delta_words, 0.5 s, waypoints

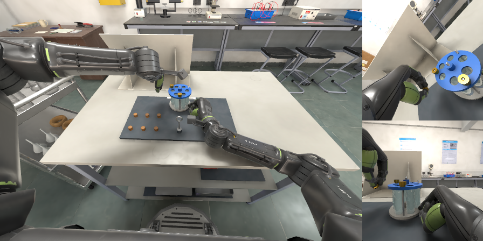R 43 399 452, -51 57 64, 35 -54 76, 0, tips 21 44 81, 17 51 125, 6 43 74, -10 41 66, -22 39 60. L -101 324 486, -16 97 20, -7 20 -98, 4, tips 15 -38 123, 23 -55 124, 6 -59 126, -10 -43 56, -22 -42 51. Base. Head 2 48. Camera 1274, 0 74 67, 100 0 0

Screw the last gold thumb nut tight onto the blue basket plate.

R left 1 down 6 away 1 tipnear 1 open 1t500500500i499501500m500500500r500499501l500500501 L right 1 down 71 tipaway 0 close 4t501491497i500502499m499511494r499500500l501500500
